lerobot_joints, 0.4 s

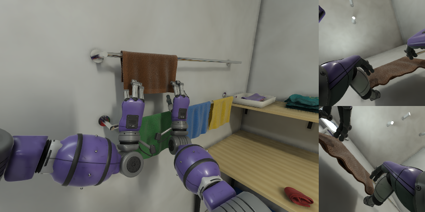R joints 87 -5 -25 33 30 59 2, 744 -50 1308, 85 23 47, -40 -31 86, 55, tips 14 12 125, 24 82 125, 6 82 125, -10 40 66. L joints 121 24 -120 88 -57 -101 106, 637 89 1317, 85 23 47, 39 30 -87, 55, tips 15 -12 125, 24 -82 125, 7 -82 125, -10 -40 66. Torso joints 461. Base. Head 0 15. Camera 166 0 1397, 97 0 -26, 0 -100 0
{"right_j1.pos": 87.5, "right_j2.pos": -5.0, "right_j3.pos": -24.9, "right_j4.pos": 33.1, "right_j5.pos": 29.7, "right_j6.pos": 59.5, "right_j7.pos": 1.8, "right_grip.pos": 57, "right_thumb_x.pos": 14.4, "right_thumb_y.pos": 12.1, "right_thumb_z.pos": 124.5, "right_index_x.pos": 23.8, "right_index_y.pos": 82.1, "right_index_z.pos": 125.2, "right_middle_x.pos": 6.4, "right_middle_y.pos": 82.1, "right_middle_z.pos": 125.2, "right_ring_x.pos": -10.0, "right_ring_y.pos": 40.0, "right_ring_z.pos": 65.8, "left_j1.pos": 121.4, "left_j2.pos": 24.5, "left_j3.pos": -120.1, "left_j4.pos": 88.0, "left_j5.pos": -57.1, "left_j6.pos": -100.8, "left_j7.pos": 105.8, "left_grip.pos": 58, "left_thumb_x.pos": 15.0, "left_thumb_y.pos": -11.9, "left_thumb_z.pos": 124.6, "left_index_x.pos": 24.2, "left_index_y.pos": -82.2, "left_index_z.pos": 125.1, "left_middle_x.pos": 6.5, "left_middle_y.pos": -82.1, "left_middle_z.pos": 125.0, "left_ring_x.pos": -9.9, "left_ring_y.pos": -40.0, "left_ring_z.pos": 65.9, "t1.pos": 460.8, "forward.pos": 0.0, "left.pos": 0.0, "turn_left.pos": 0.0, "pan.pos": 0.0, "tilt.pos": 15.0}

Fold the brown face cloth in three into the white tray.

{"right_j1.pos": 92.3, "right_j2.pos": -5.9, "right_j3.pos": -28.4, "right_j4.pos": 26.5, "right_j5.pos": 33.7, "right_j6.pos": 61.3, "right_j7.pos": 2.0, "right_grip.pos": 58, "right_thumb_x.pos": 14.5, "right_thumb_y.pos": 11.7, "right_thumb_z.pos": 124.5, "right_index_x.pos": 23.8, "right_index_y.pos": 82.3, "right_index_z.pos": 125.2, "right_middle_x.pos": 6.4, "right_middle_y.pos": 82.3, "right_middle_z.pos": 125.2, "right_ring_x.pos": -10.1, "right_ring_y.pos": 40.8, "right_ring_z.pos": 65.5, "left_j1.pos": 120.3, "left_j2.pos": 26.4, "left_j3.pos": -115.6, "left_j4.pos": 87.0, "left_j5.pos": -59.1, "left_j6.pos": -96.2, "left_j7.pos": 105.6, "left_grip.pos": 58, "left_thumb_x.pos": 15.1, "left_thumb_y.pos": -11.5, "left_thumb_z.pos": 124.6, "left_index_x.pos": 24.1, "left_index_y.pos": -82.4, "left_index_z.pos": 125.1, "left_middle_x.pos": 6.5, "left_middle_y.pos": -82.2, "left_middle_z.pos": 125.0, "left_ring_x.pos": -9.9, "left_ring_y.pos": -40.8, "left_ring_z.pos": 65.5, "t1.pos": 460.8, "forward.pos": 0.1, "left.pos": 0.0, "turn_left.pos": 0.0, "pan.pos": 0.0, "tilt.pos": 15.1}
